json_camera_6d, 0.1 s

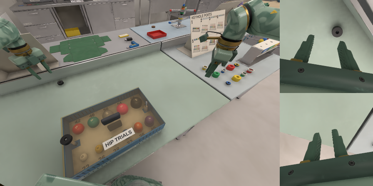R 322 -96 468, 1 65 76, 46 -68 57, 24. L -523 -104 545, 0 65 76, 46 -68 57, 50. Base. Camera 456, 0 -65 -76
{"right": {"position": [0.322, -0.096, 0.468], "rotation": [-0.886, -0.352, 0.304, 0.465, -0.678, 0.570], "gripper": 0.024}, "left": {"position": [-0.523, -0.104, 0.545], "rotation": [-0.887, -0.351, 0.301, 0.463, -0.678, 0.571], "gripper": 0.050}, "base": [0.000, 0.000, 0.000]}

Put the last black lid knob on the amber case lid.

{"right": {"position": [0.321, -0.096, 0.468], "rotation": [-0.886, -0.351, 0.305, 0.464, -0.678, 0.569], "gripper": 0.024}, "left": {"position": [-0.524, -0.104, 0.545], "rotation": [-0.887, -0.351, 0.301, 0.462, -0.679, 0.570], "gripper": 0.050}, "base": [0.000, 0.007, -0.026]}
